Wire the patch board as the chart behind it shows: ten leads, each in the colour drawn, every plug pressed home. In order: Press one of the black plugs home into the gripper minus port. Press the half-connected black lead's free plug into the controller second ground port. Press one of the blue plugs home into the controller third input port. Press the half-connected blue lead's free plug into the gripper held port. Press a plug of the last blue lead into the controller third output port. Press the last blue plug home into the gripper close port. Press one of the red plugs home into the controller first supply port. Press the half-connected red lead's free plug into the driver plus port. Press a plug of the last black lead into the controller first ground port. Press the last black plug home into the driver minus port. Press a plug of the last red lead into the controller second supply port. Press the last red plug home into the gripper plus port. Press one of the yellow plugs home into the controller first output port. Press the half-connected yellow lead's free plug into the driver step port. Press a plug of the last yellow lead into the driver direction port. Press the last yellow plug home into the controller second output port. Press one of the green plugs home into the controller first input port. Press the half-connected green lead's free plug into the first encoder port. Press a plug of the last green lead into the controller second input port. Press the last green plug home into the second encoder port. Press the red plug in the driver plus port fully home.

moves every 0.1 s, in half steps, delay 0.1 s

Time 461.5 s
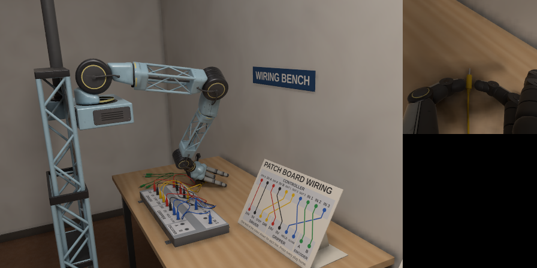C514 R501687734546568558585486449016t500480657i530623659m500519661r470625657e511543650

R501498497
R501498497
hold
hold
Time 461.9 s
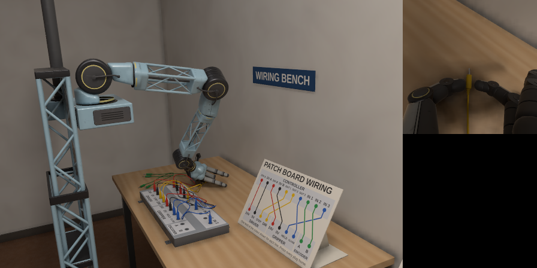C514 R501687734546568558585487449016t500480658i530623659m500519661r470625657e511543650

hold
hold
R499504498m500498499
R500508500t500502499i500501499m500495498r500498501
Rt500505498i500498502m500490495r500495504
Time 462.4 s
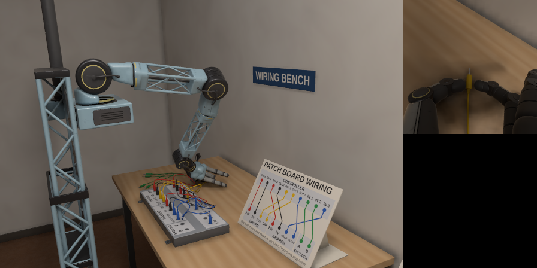C514 R501687734546568558585486449015t500480657i530623659m500518660r470625657e511543650

Rt500509496i500494505m500485492r500493506
Rt500511495i500492507m500485491r500492506
Ri500492506m500486493
Rt500511495i500493505r500492506
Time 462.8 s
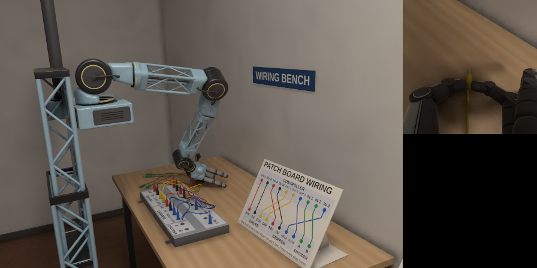C514 R501687734546568557585486449005t500483657i530614666m500512657r470620660e511543651

R500504500i500494504m500485493r500492506
R500496500t500512494i500494504
R500486500i500495503m500484491r500492506
R500470500i500496503m500483490r500492506
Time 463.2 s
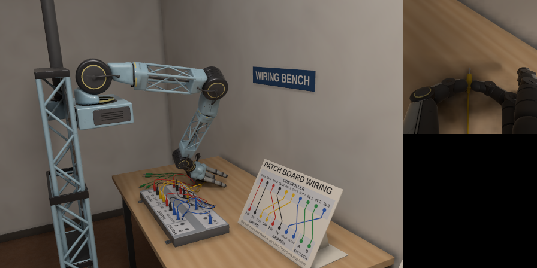C514 R501687733546568557585485449005t500484657i530608670m500512659r470616664e511543651

R500458500t500512494i500496502r500492505
R502456499502500499500t500509495m500487493r500492505
R503462501t500506497i500500499m500492496r500492505
R500476500i500498501r500492505
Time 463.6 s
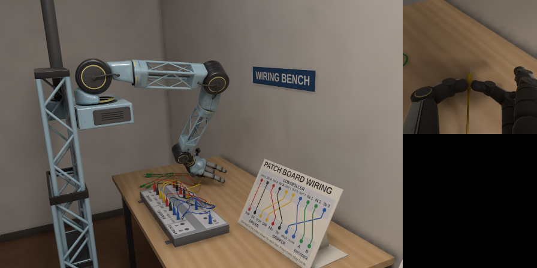C514 R501679733546567558585486449004t500484658i530603673m500512659r470606670e512536650

Ri500495502r500491504
Rr500493503
hold
R500496500i500496502m500490495r500498501
